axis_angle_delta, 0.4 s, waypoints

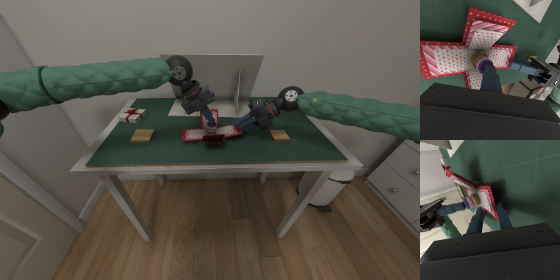R 663 -124 51, 0 82 -57, 1 -57 -82, 30. L 662 -17 88, 1 -50 -87, 1 -87 50, 0. Base. Head -1 39. Camera 147 -3 413, 77 -1 -63, -1 -100 0

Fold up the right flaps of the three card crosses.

right position: 0.0 2.9 4.1; rotation: 0.33 -0.94 0.10 0.1; gripper: 3.0
left position: 0.0 0.0 -0.1; gripper: 0.1
base: 0.0 0.0 0.0
